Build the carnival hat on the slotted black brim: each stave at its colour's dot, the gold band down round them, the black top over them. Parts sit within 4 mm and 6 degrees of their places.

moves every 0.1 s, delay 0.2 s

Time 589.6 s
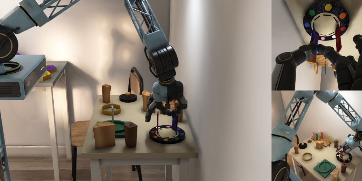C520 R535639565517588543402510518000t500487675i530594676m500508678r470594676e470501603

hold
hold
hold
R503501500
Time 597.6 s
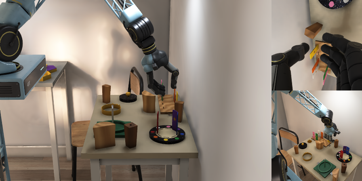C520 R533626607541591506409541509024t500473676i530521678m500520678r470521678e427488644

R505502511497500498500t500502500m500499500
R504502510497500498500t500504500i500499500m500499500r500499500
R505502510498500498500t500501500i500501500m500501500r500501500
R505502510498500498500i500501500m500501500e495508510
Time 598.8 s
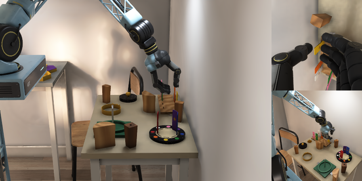C520 R540629619548587497413548504019t500478676i530520678m500520678r470520678e422497655

R506504509498500498500
R505504509498500498500
R505504509497500498500
R506505508497500498500e497513511
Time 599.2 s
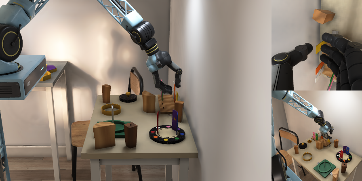C520 R542631623551586494414551503019t500478676i530520678m500520678r470520678e421500658

R506507508498500498500e498514511
R506507508498500497500
R505506506
R503503503
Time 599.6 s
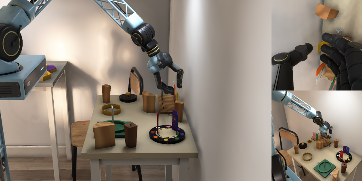C520 R545633626553584492415553501019t500478676i530520678m500520678r470520678e420506662

R501501501499500499500
hold
R500500500500500500500
hold
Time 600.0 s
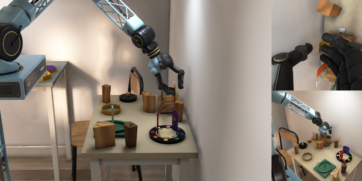C520 R546635627555583490416555500019t500478676i530520678m500520678r470520678e420507663

hold
R500503502
R500509504
R501514503500501500500
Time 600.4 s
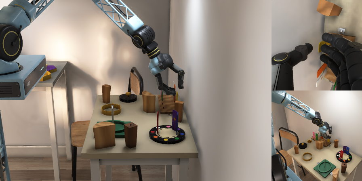C520 R546635627554583490416555500019t500478676i530520678m500520678r470520678e420507663

R501515501m500499500
R500513500t500503500i500497500m500496500r500496500
R500510500t500504500i500495500m500495500r500495500
R499506500t500504500m500495500
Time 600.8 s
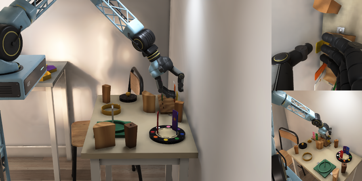C520 R546640628554583490416555501019t500478676i530520678m500520678r470520678e423511664

R499503500t500504500i500495500m500495500r500495500
Rt500504500i500495500m500495500r500495500
R499500500t500504500i500495500m500495500r500495500
Rt500499500i500495500m500499500r500495500
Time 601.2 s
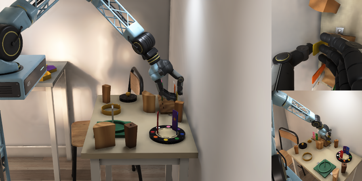C520 R546642628554583490416555501009t500482676i530515678m500514678r470515678e423512664

Rt500499500i500495500r500495500
Rt500501500i500500499m500498499r500500499
Rt500506498i500499499m500496498r500499499
Rt500510496i500498498m500494498r500498498
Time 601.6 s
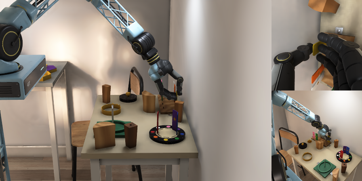C520 R546642629554583490416555501008t500482676i530509678m500513679r470509678e423511664

Rt500512496i500497499m500493498r500496499
Rt500509496i500497499r500497499
Rt500508497m500491497
R499496500e496500502
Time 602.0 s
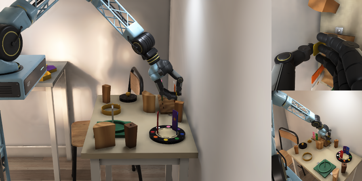C520 R546642629554583490416555501004t500486675i530507676m500513679r470507676e423511664

R497492500
R492489500
R489487500500499500500
R490485499500497501500i500499500m500492497r500499500
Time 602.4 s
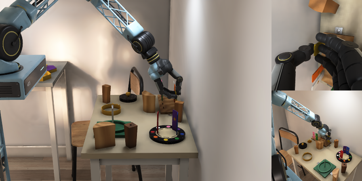C520 R545640629554584490416554501003t500487675i530506676m500513679r470506676e421510664

R493482497500494503500m500492497
R496476492499489505500e500477484
R498471485499485507500i500499500r500499500e505473478
R497471478499483509500m500491497
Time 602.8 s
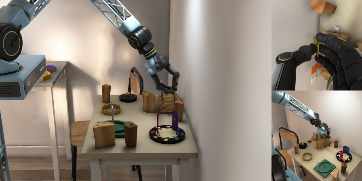C520 R541634628553585493415552496000t500489674i530506676m500511678r470505676e419502660

R498475472499483510500
R497480468498482510500
R496482466497482509500
R496485465496482509500e517487476
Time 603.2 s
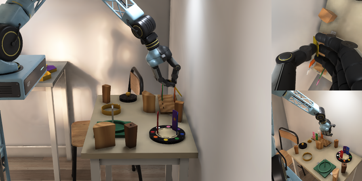C520 R540623619543590502413542474000t500489674i530505676m500511678r470505676e424491648

R496488465496482508500e517491479
R496491464495482508500e518494480
R495492464495482508500e517495480
R495492463495482508500e517497482
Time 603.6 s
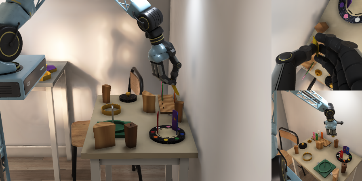C520 R537618605531595507419530451000t500489674i530505676m500510678r470505676e430486639

R496494464494482507500
R496495464493482507500
R495497464493482506500
R495497463493482506500
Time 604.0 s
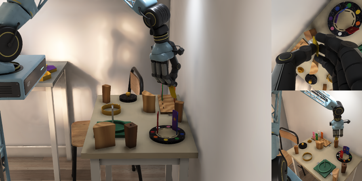C520 R535615590520598505432518429000t500489674i530505676m500510678r470505676e436485632

R495498463492482505500
R495498464492482505500e510503492
R494499465491482504500
R495499464491482504500t500505499m500490496
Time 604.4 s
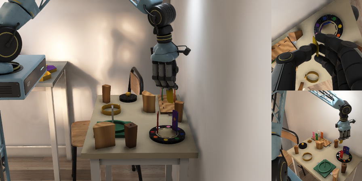C520 R533614575512599499451505413000t500489674i530505676m500510678r470505676e441484627

R495500464491483503500
R495501467492484502500
R495501473493486502500
R497500484
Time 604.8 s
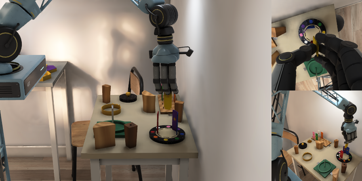C520 R531614561508599490474492404000t500489675i530505676m500510678r470505676e444484623

R499500494498497500500i500499500m500489496r500499500
R500500500
hold
hold
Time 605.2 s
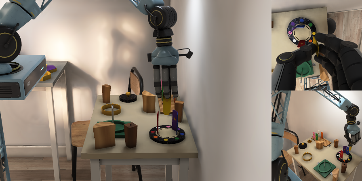C520 R530614555508599486484487402000t500489675i530504676m500510679r470504676e444484622

R501503503499502500500
R502508508498503501500
R502518509498503501500
R501529505e513518508
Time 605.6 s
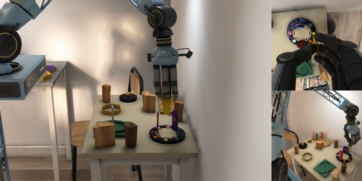C520 R530615556508598485483486403000t500489675i530504676m500510679r470504676e444485624

R500538499e518519503
R500543498e521520500
R500539500e518517498
R500530500e513513498
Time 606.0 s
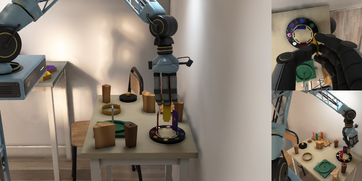C520 R530627557507598483481484403000t500489675i530504676m500510679r470504676e451493626

R499517500e508508498
Rt500506498i500499500m500488495r500499500e503503499
hold
hold
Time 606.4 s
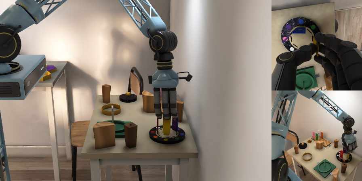C520 R530638557507598483481485403000t500489675i530504676m500510679r470504676e455497626

hold
R501500500
R501501500
R500502501
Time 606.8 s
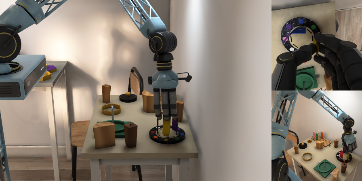C520 R530638557507598483481485403000t500489675i530503676m500510679r470503676e455497626

R500503501
R500504500
R500505500
R500505500
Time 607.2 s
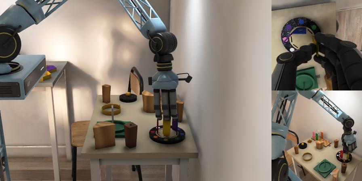C520 R530639558507598483481485403000t500489675i530503676m500510679r470503676e455498626

R500505500
R500505500
R500505500
R499505500
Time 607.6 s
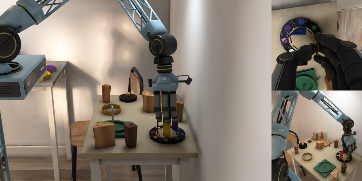C520 R531641558507598483481485403000t500489675i530503676m500510679r470503676e456499625

hold
hold
R501500500
Rm500487494r500499500
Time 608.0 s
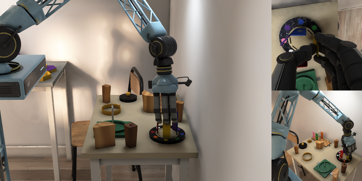C520 R530642558507598483481485403000t500489675i530503676m500510679r470503676e457499625

R500500500
hold
hold
hold
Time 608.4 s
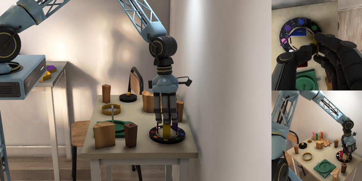C520 R530642558507598483481485403000t500489675i530503676m500510679r470502676e457499625

Rt500503499m500493497
R500499500t500499500m500499500
Ri500501500m500501500r500501500
Rt500499500
Rt500499500i500502500m500501500r500502500
R500499499t500499500i500502500m500501499r500502500
R500496499t500495499i500506500m500505499r500506500
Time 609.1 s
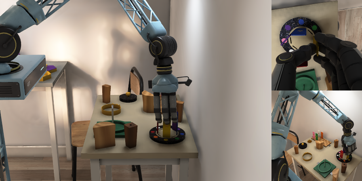C520 R530642558507598483481485403002t500487675i530504676m500512679r470503676e457499625

R500491500t500492500i500511501m500507499r500512501
R500482500i500511502m500505500r500512502
R500476500t500496501i500509502r500509502
R500481500r500505501
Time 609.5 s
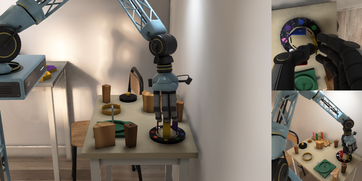C520 R530638558507598483481485403013t500481675i530513677m500518678r470513677e455497625

hold
hold
Rr500501500
hold
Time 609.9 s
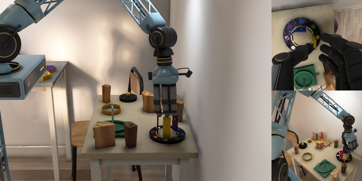C520 R530634558507598483481485403015t500480676i530517678m500518678r470517678e453495625

R499495501501502499500
R498488502501507498500
R495481506501511496500
R491478511501514495500
R488481515501515494500
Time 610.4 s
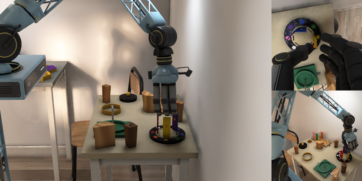C520 R530631558508598484475486404015t500480676i530518678m500518678r470518678e450493627

R487486516500514495500
R490492513500510497500
R495496507
hold
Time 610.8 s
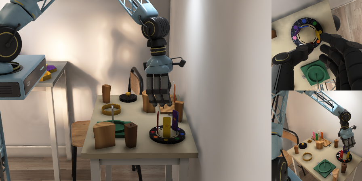C520 R525624564512598483456490411015t500480676i530518678m500518678r470518678e440489633

R500500499500500500500
hold
Rt500499500i500501500r500501500
Rt500489504i500515504m500510503r500515504
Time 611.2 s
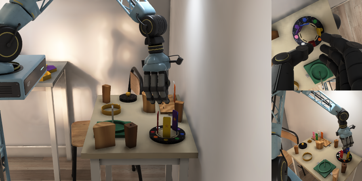C520 R525623565512598482454490412015t500480676i530518678m500518678r470518678e440489633

Rt500470507i500548506m500534506r500548506
Rt500443504i500581494m500557503r500580494
Rt500438497i500587478m500560497r500586478
Ri500561475m500543493r500561475
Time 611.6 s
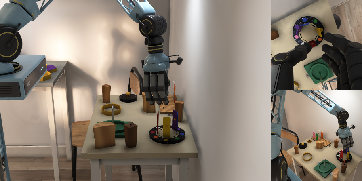C520 R525623565512598482454490412050t500464681i530546685m500538684r470546685e440489633

hold
Rt500488496i500512490r500513490
Ri500506495
R500500501500500499500t500498499m500499500
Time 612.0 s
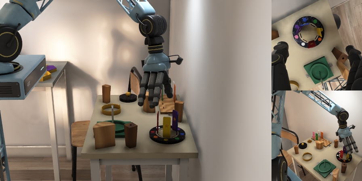C520 R525623565512598482454490412153t500412678i530620661m500589678r470621661e440489633

R498498507500502493500t500504499m500495500e487494505
R496495513500505487500t500508500m500491500e475485506
R494493519500506483500t500510500m500490500
R494493520501507483500t500510500m500490500
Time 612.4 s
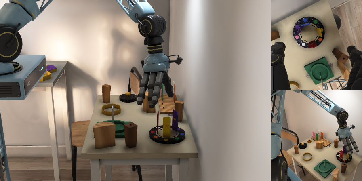C520 R525623567518597482452493413152t500411677i530625657m500587678r470624657e435486635

R495494521502507484500t500509500m500490500
R496494521502507486500t500507499m500489499
R497496522503506488500t500506499m500489500
R498497521503505489500t500506499m500489500
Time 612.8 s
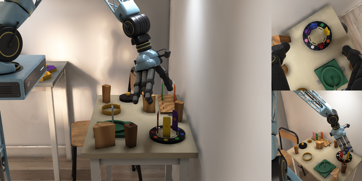C520 R523620575537591481443506418128t500423677i530625657m500574678r470624657e425476631

R499497517503504491500t500507499m500489500e496478469
R498497513503504495500t500508500m500489500e496487482
R497500513502503497500t500508500m500489500e494500506
R499499513502503496500t500509500m500488500e489510525
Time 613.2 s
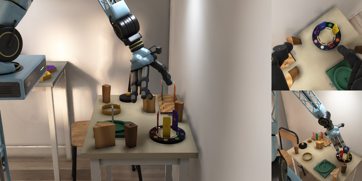C520 R523618582548586481439517422107t500430676i530625657m500560678r470624657e422468621

R499499514503504494500t500509500m500488500e483518541
R500497520505505493500t500509500m500488500e479521544
R501497522505505494500t500509500m500488500
R501498522505505494500t500509500m500488500
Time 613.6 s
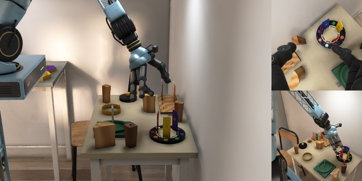C520 R522618589553583482437524427084t500439676i530625657m500546678r470624657e416473634

R501499522505505495500t500509500m500488500
R500500523505504495500t500510500m500488500
R501500522506504496500t500511500m500488500
R501501521506504497500t500512500m500490500
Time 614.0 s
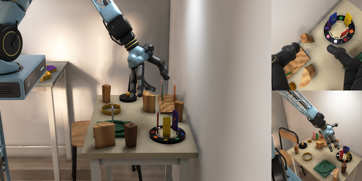C520 R523617598557580484434534433061t500449676i530625657m500532678r470624657e410478643

R501500522506505497500t500512500m500495500
R501501522506505498500t500512500m500496500
R501501522506504498500t500512500
R502501522507504499500t500512500
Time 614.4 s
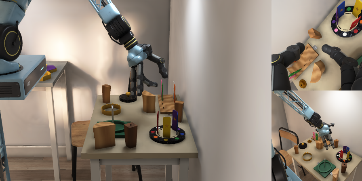C520 R523617607560579487432543441038t500461676i530625657m500522678r470624657e407480646

R501502522507504499500t500505500m500498500
R502502522507504499500t500503499i500499501m500494498r500499501
R502502522507504500500t500502500i500499500m500501500r500500499
R502502522507504501500t500505500m500501500
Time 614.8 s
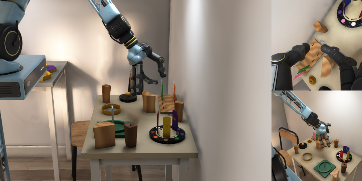C520 R524618616561579491429549449024t500472676i530625657m500519678r470624657e406479646

R502502521507504502500m500503501r500501499
R503503521508503502500t500501500i500503497m500499500
R503504522508503502500t500504498i500503498m500493497r500502498
R503504521509504503500t500502500i500505496m500501500r500504496
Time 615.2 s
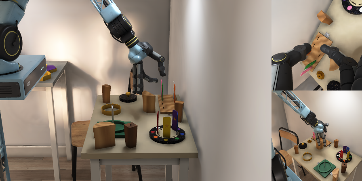C520 R525619625560580495426552459020t500476676i530619662m500519678r470621661e409476641

R503504521509504504500i500505496
R504504519509503505500
R503504518508502506500r500503497
R503504517507502506500r500503497
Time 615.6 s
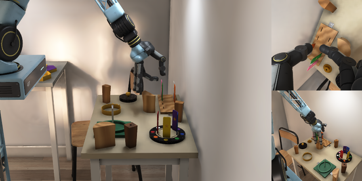C520 R526621634556583501422554469018t500478676i530624658m500519678r470621661e417472632

R503503514507502505500
R502504512507502505500r500503497
R502503511506501505500
R502503509506501505500r500503497
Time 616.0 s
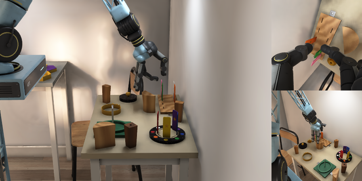C520 R527623640550586508417551477019t500478676i530625657m500520678r470620662e427469618

R502503509506501505500r500503497
R501504509505501506500r500503497
R502503508505501506500r500503497
R502503507505501506500
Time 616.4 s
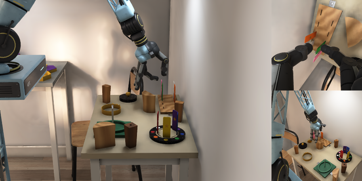C520 R528624645545588513413547483019t500478676i530625657m500520678r470617663e437469604

R502503508506501506500r500505496
R502504508506501506500
R503504508506501507500
R502504508506500508500r500505496
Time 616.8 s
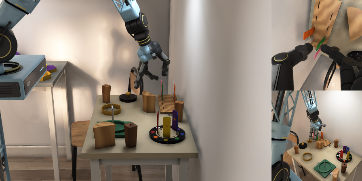C520 R529625648538591518409540488019t500478676i530625657m500520678r470617664e446472591

R503505508506500508500r500505496
R504505508507501509500
R503505509507501511500
R504506509508501512500
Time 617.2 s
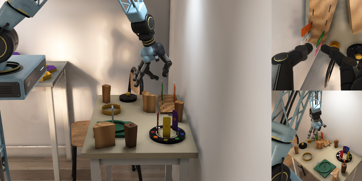C520 R530627651529592525406532491019t500478676i530625657m500520678r470623659e457478577

R505507509509500514500
R505508510509500516500
R506509509510500518500
R506510508510500519500
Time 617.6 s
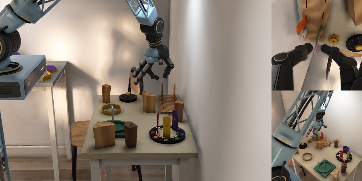C520 R531629655513593534401516495019t500478676i530625657m500520678r470625657e470492560

R505508506508500516500
hold
hold
R498500501501500500500
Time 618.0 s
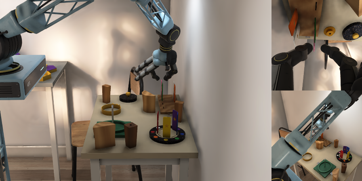C520 R533632658492589545400493496019t500478676i530625657m500520678r470625657e480509548

hold
R501501499
R502505497
R504511495e506513493
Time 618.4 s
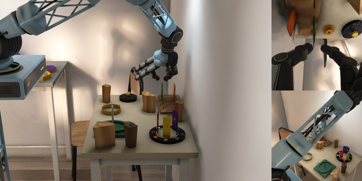C520 R533633658492589546400493496019t500478676i530625657m500520678r470625657e480510548

R504515495e508518491
R502515498t500501500m500499500e507518492
R500512500t500505500m500496500e506515495
R499510501m500495500e505513495
